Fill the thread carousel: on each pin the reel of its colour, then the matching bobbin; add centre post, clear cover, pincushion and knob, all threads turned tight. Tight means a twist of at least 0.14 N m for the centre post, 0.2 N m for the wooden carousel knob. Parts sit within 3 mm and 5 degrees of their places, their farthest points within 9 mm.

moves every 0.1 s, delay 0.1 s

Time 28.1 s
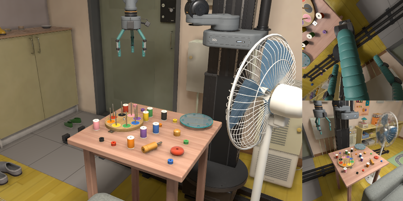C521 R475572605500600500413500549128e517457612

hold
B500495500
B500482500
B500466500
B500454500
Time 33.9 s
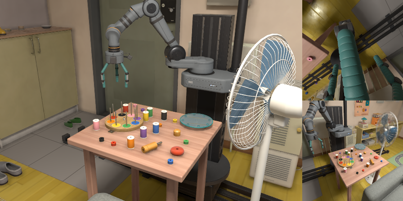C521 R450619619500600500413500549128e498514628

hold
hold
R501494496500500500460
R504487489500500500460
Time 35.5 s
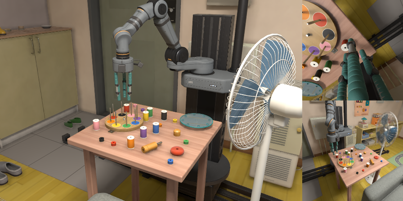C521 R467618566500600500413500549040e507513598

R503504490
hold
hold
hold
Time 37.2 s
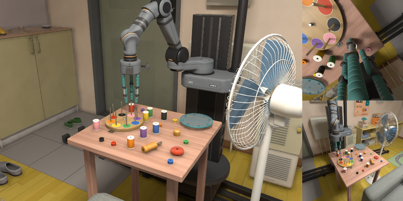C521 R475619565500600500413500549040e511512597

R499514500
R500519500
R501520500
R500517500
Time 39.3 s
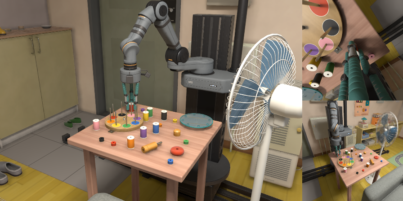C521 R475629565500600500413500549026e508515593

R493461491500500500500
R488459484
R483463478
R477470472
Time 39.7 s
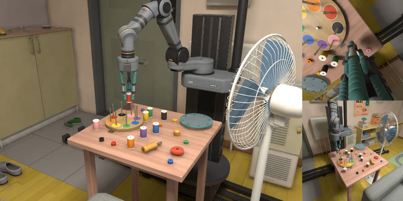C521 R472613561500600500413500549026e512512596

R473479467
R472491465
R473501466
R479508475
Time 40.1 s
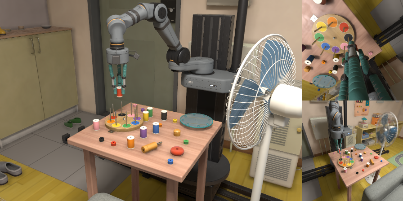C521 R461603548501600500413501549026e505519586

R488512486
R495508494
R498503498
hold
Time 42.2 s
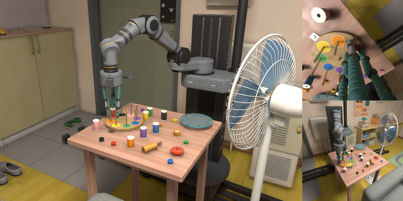C521 R456626540500600500413500549037e497530576

hold
hold
R500495500
R500486500
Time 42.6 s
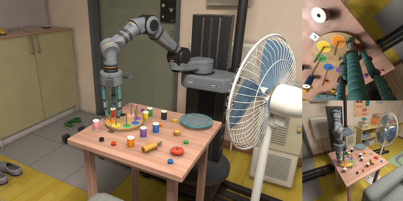C521 R456626540500600500413500549047e497530576

R500476499
R499469498
R495470493499499502500
R488477484497499505500
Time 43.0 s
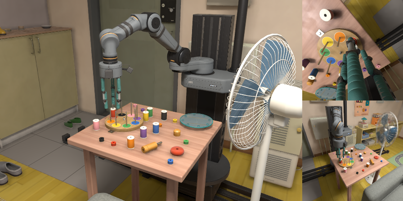C521 R455615540500600499413500549047e498528578

R480487474496499507500
R474497465495499509500
R471507461494499511500
R471515461493499511500
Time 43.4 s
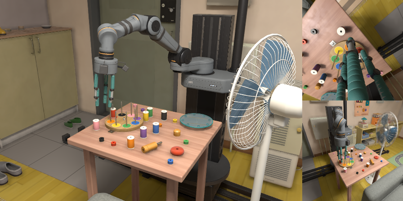C521 R446611527488599493413493548047e498531573

R477518469494499509500
R485518480496500506500
R492513490497500504500e497507499
R497506496
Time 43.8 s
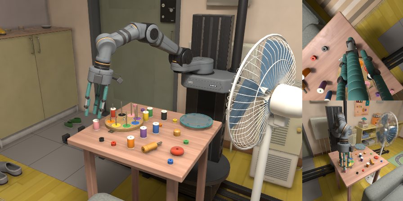C521 R438618516478597487413487548047e496539567

hold
hold
hold
R500507500
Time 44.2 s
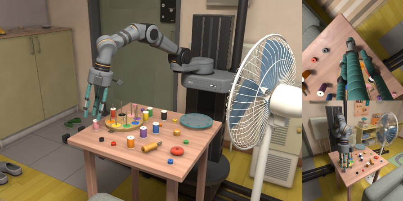C521 R437619515477596486413486548047e496539567

R500515499
R500520499
R500520499
R501516500
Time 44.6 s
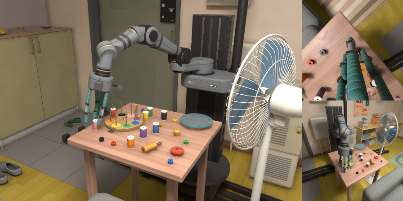C521 R437625515477596486413486548047e495541567

R501512500
R500506500
hold
hold
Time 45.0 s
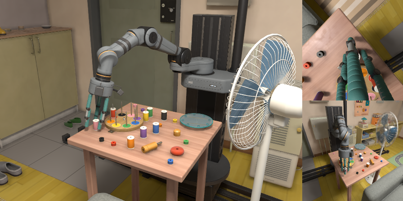C521 R438630515477596486413486548047e495543566

R500500501500500500480
hold
hold
hold
hold
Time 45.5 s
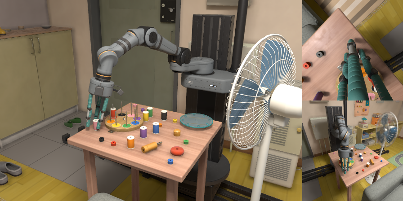C521 R438630515477596486413486548033e495543566

hold
R499498500500500500495
R500490500
R501479500
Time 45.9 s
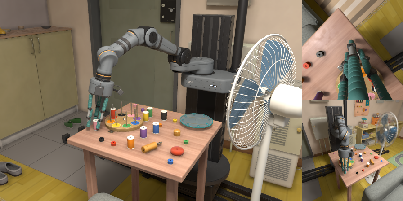C521 R437629515477596485413486548032e495543566

R505466503
R510458508
R519458514500498500500
R527464520
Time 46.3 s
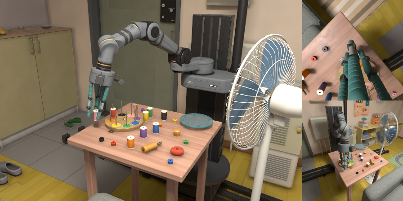C521 R439616517476596485413486548032e498535569

R533472526501498499500
R537480529501497499500
R539488531501497499500
R541495532501497499500
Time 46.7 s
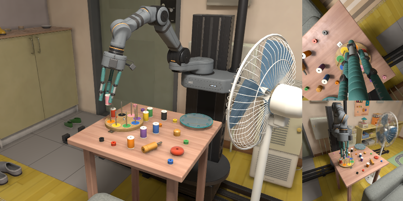C521 R453603527476596484412486544032e509519582

R541502531501497499500
R538507529501497498500
R528512521501498498500
R517514514501499499500
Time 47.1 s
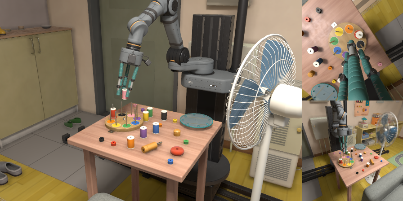C521 R470602540477596483410486540032e521509596

R508510506
hold
hold
hold
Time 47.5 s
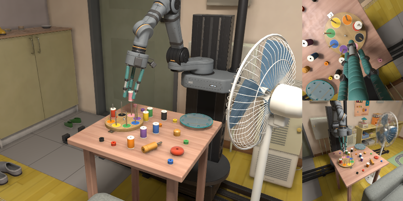C521 R475606544478596483409486539032e523508598

R500503501
R500505502
R500506502
R500508501
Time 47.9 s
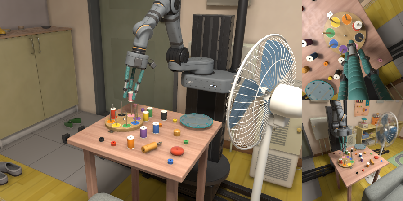C521 R475607544478596483409486539032e522508598

R500515500e493504497
R500523500
R500528500
R500529500
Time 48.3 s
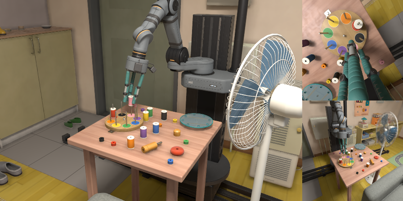C521 R475614545478596484409486539032e520509596

R500525500
R500519501
R501510500
hold
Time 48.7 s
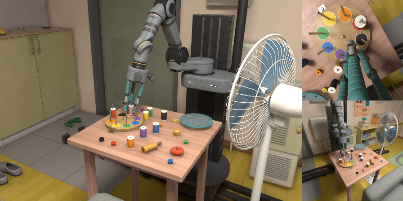C521 R475625545478596483409486539032e516513591

R500500500
hold
R500500500500500500510
R500500500500500500509
hold
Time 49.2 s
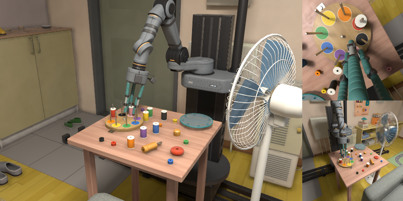C521 R475626545478596483409486539032e516513590

hold
R500498500
R500490500
R501480501
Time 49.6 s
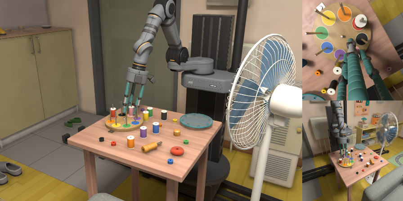C521 R475626545478596483409486539041e516513590

R508471503502502498500
R516468505503504495500
R527476506505506492500
R535489510507508490500
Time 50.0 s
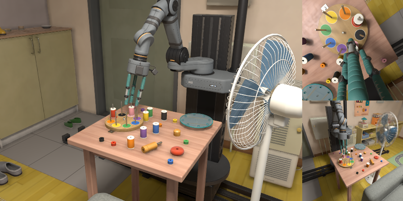C521 R478614546481597486410488542041e521509596

R540504511507510488500
R539515511507510488500
R529520508506507491500
R517519505504504495500
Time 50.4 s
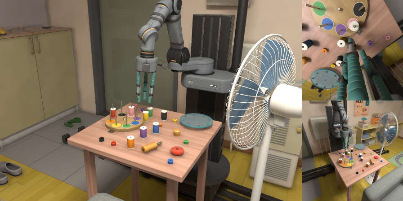C521 R494614550495600497415498553041e524508594

R507511503
R502503501500500499500
R500500500
hold
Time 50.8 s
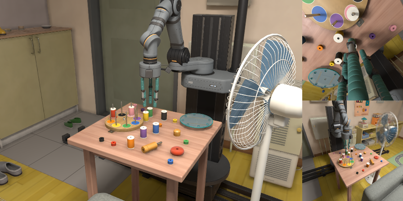C521 R499619552500600500417500556041e523509591

R500501500
R500507499
R499514499
R500519500
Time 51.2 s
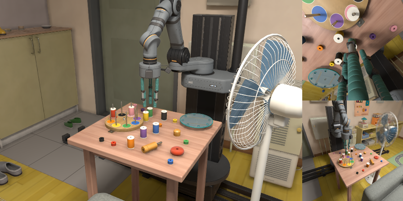C521 R499621552500600500417500556041e523510590

R500520500
R500517500
R500512500
R500506500
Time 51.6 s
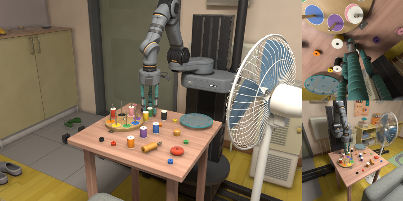C521 R499629551500600500417500556041e520512586

hold
hold
R500500500500500500481
hold
hold
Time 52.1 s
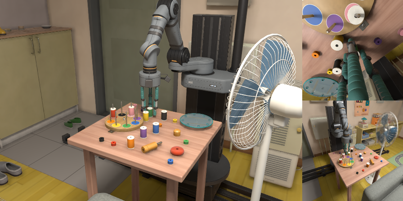C521 R499630551500600500417500556041e520513585

hold
hold
hold
hold
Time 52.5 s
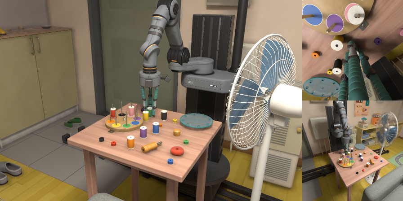C521 R499630551500600500417500556027e520513585

R500500500500500500494
R500498500
R500489500
R499477499
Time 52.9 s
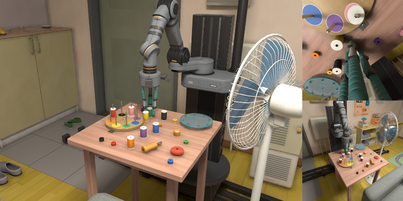C521 R499630551500600500417500556026e520513585

R496463494
R491455488
R483458477500499500500
R475467468
